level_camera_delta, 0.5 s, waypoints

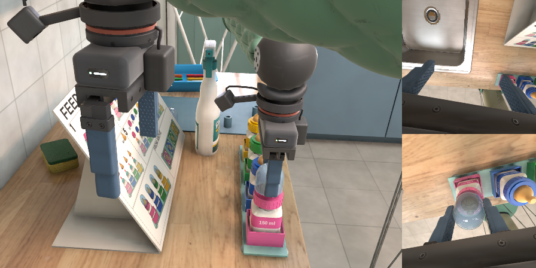R 124 390 566, 0 100 0, 6 0 100, 46. L -69 223 369, 0 100 0, 20 0 98, 110. Base. Camera 1430, 1 48 88, 100 -2 0

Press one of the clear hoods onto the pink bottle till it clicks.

R501518500500500500491 L501500500 B500500500
